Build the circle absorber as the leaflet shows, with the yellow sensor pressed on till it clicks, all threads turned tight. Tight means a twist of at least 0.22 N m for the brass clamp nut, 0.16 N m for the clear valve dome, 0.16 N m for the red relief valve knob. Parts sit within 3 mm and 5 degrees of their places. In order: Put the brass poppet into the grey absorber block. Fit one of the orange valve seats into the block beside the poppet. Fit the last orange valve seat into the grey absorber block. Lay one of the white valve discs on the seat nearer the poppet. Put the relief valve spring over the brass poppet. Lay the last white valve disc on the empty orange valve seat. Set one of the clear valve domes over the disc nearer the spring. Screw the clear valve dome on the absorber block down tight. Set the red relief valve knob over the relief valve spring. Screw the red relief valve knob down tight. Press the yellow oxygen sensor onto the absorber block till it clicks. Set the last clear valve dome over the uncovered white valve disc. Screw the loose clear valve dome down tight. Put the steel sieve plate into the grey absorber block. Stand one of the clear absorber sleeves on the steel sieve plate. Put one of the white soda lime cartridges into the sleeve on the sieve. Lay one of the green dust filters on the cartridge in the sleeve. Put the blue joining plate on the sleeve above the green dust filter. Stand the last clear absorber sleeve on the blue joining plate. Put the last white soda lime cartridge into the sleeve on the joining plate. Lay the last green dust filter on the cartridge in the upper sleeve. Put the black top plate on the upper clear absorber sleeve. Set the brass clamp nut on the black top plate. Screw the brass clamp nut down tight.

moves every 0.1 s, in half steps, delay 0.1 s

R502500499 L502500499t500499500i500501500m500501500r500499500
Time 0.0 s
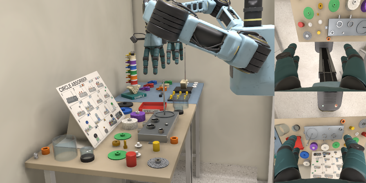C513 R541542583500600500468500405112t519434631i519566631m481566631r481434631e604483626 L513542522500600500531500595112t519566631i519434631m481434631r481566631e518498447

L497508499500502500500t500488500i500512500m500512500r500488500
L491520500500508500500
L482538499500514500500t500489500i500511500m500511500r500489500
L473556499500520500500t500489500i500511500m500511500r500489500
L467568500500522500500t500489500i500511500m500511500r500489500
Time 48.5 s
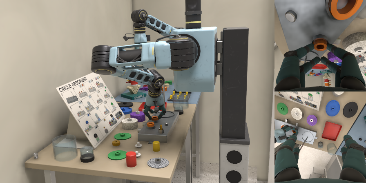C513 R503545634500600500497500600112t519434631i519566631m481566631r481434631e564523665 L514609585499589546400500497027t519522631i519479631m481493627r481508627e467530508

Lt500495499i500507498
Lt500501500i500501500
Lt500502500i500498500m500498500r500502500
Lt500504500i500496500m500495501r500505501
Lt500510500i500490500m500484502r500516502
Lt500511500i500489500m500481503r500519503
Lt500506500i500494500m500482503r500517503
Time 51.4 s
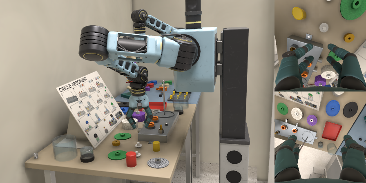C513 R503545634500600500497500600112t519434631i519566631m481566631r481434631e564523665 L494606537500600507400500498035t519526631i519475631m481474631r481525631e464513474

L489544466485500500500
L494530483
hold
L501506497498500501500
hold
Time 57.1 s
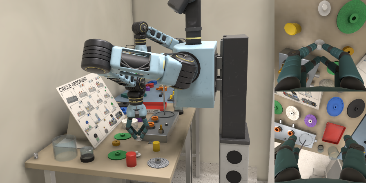C513 R503560634500600500497500600112t519434631i519566631m481566631r481434631e563539665 L493612533500600500400500498012t519512631i519484632m481495628r481508629e466522471

hold
L503482503
L509462514
L520446539
L531444567
L540450587
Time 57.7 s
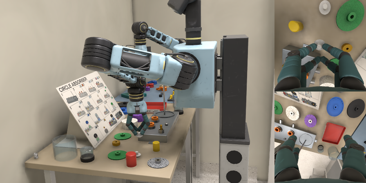C513 R503560633500600500497500600112t519434631i519566631m481566631r481434631e563539665 L494606537500600500400500498012t519512631i519484632m481495628r481508629e467519475

L546458600
L548466603
L550472603e514490610
L544488590
L536508574
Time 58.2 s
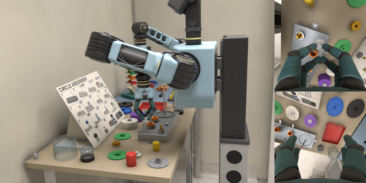C513 R503560634500600500497500600112t519434631i519566631m481566631r481434631e563539665 L502599556500600499400500498012t519512631i519484632m481495628r481508629e468517494

L522526547
L512534525
L503526507
L502516499
hold
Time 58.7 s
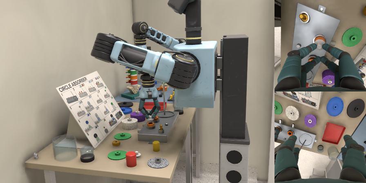C513 R502560634500600500497500600112t519434631i519566631m481566631r481434631e563538665 L507603566500600499400500498012t519512631i519484632m481495628r481508629e470519506

hold
hold
hold
L499500498503500497500
L499500498506500495500
L499504498
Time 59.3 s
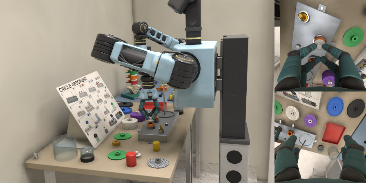C513 R503560634500600500497500600112t519434631i519566631m481566631r481434631e564538665 L507604566501600500400501498012t519512631i519484632m481495628r481508629e469520505

L501506497503500497500
L501508497
L501510497
L501510497
L501510497
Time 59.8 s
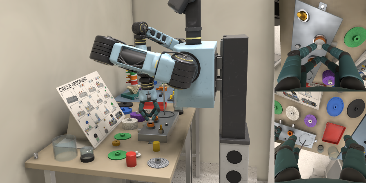C513 R503560634500600500497500600112t519434631i519566631m481566631r481434631e564538665 L507605566503600502400503498012t519512631i519484632m481495628r481508629e469521505

L501508497
L501506497
L501506497
hold
hold
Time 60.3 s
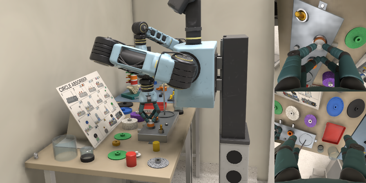C513 R503560634500600500497500600112t519434631i519566631m481566631r481434631e564538665 L507607566503600502400503498012t519512631i519484632m481495628r481508629e469522505

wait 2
Lt500493497i500513495m500504498r500496498
Lt500500499i500504498m500495501r500504501
L501498497t500509500i500495499m500484502r500513502
Lt500511500i500492499m500481502r500516502
Lt500511501i500490500
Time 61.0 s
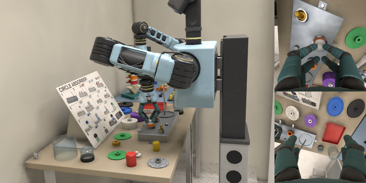C513 R503560634500600500497500600112t519434631i519566631m481566631r481434631e564538665 L507607566503600502400503498016t519516631i519484631m481488630r481513630e469522505

Lt500506500i500494500
Lt500502500
hold
hold
L501474497t500501500i500499500m500499500r500501500
L502444495500498500500
